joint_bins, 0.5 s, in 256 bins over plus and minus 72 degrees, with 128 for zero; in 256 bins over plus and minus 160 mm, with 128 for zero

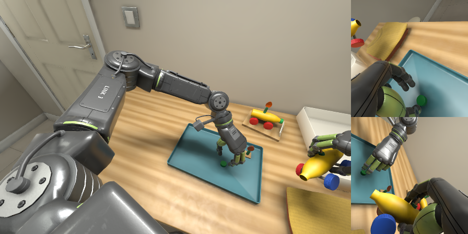R joints 83 58 -75 111 98 -51 -22, 482 -138 998, 21 14 -97, 34 92 21, 34, tips 15 21 124, 24 71 125, 6 70 125, -10 42 56, -22 41 51. L joints 97 38 -113 98 125 -47 -60, 430 77 862, 1 1 -100, 18 98 1, 34, tips 15 -22 124, 23 -71 126, 6 -72 125, -10 -41 66, -21 -39 60. Torso joints 376. Base. Camera 88 49 1349, 57 44 -69, 61 -79 0

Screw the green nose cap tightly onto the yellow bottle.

126 123 128 121 128 133 141 52 128 128 128 128 128 128 128 128 128 128 128 128 128 128 128 128 128 128 128 128 128 128 92 128 128 128 128 128 128 128 128 128 128 128 128 128 128 128 128 128 128 128
